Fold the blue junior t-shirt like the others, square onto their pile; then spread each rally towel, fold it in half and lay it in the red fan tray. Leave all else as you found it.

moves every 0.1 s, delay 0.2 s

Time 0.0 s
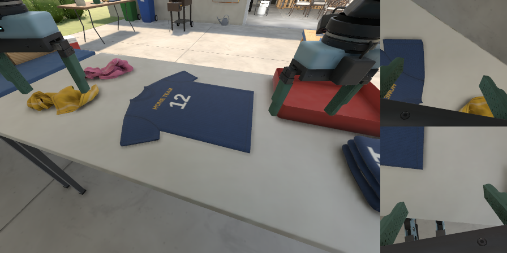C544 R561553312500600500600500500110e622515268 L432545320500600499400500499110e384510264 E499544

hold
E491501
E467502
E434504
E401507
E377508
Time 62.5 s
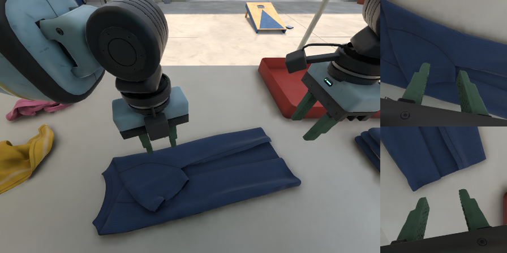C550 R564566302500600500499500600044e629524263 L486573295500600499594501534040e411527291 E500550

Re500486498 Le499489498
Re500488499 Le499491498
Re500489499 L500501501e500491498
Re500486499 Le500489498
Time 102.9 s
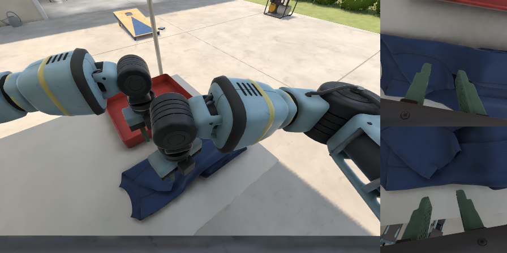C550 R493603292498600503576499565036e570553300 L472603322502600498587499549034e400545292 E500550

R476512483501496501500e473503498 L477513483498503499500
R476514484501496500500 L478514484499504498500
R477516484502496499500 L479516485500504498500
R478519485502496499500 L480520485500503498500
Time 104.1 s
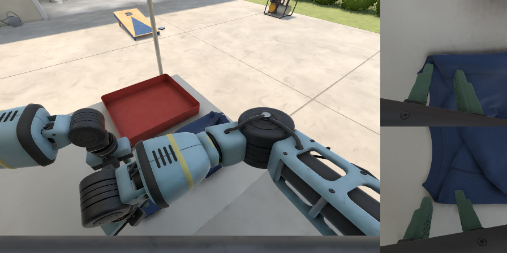C550 R466625274499600510566493575033e538564294 L447625304509600496593494536031e375555271 E500550

R499501500500500500500
hold
R500500500
L500501500
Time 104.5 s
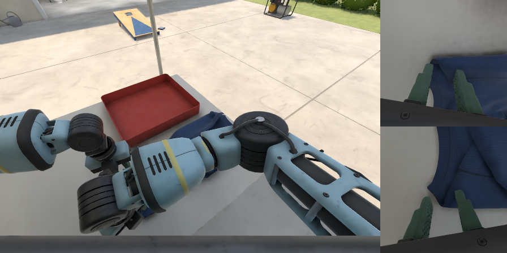C550 R464628272499599510565493576033e536565293 L446628302509599496594493534031e374556270 E500550

R501503502 L500504500
R502507504 L501508500
R502510504 L501509500
R502510504 L501509500
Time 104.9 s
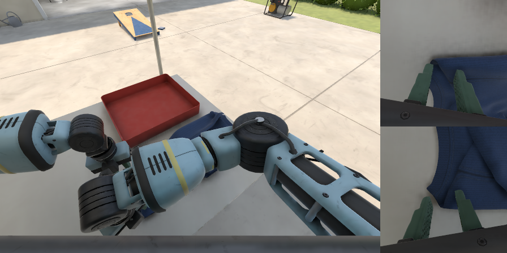C550 R464629273499599510565493576033e537565293 L446629302509599496594493535031e375556270 E500550

R501509502 L501510499
R500508501 L501509500
R500507501500500500497 L500507500
R500505501500500500508
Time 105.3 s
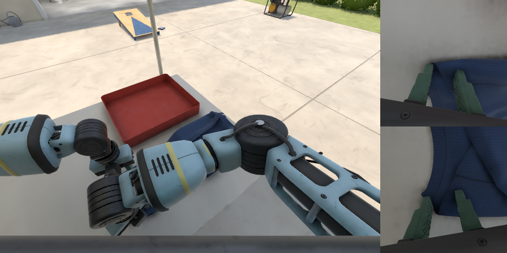C550 R465633274499599510565493576033e538567293 L446633302509599495594493534031e375558271 E500550

R500504501 L500504500500500500500
hold
R500503501 L500503499
hold
R500502501 L499502500
hold
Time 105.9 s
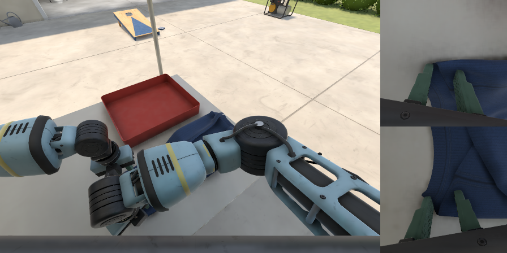C550 R465633275499600510565493576031e538568293 L446633302509600496594493534031e375558271 E500550

hold
R500503501500500500496 L500503500500500500497
hold
R501502501
hold
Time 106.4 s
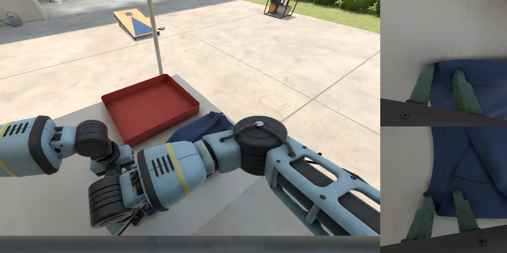C550 R465633275499600510565493576028e538568293 L446633303509600497594492534029e375558271 E500550

R500503501500500500497 L500503500499500500497
R501503501
L500502500
hold
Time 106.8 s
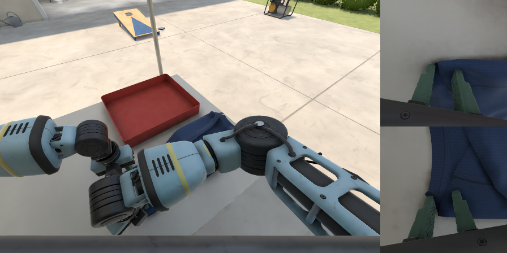C550 R465633275499599510565493576025e538568293 L447633303509599496594492534026e375558271 E500550

R501502501500500500496 L500503500500500500496
L501503500
R500503501
hold
R501503501500500500497 L500503499499500500497
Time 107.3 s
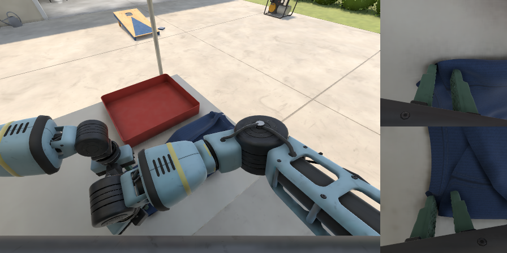C550 R465633275499599510565493576022e538568293 L447633303510599497594492534022e376559271 E500550

hold
L500503500
R501502501
R501502501500500500496 L500503499499500501496
R501503501
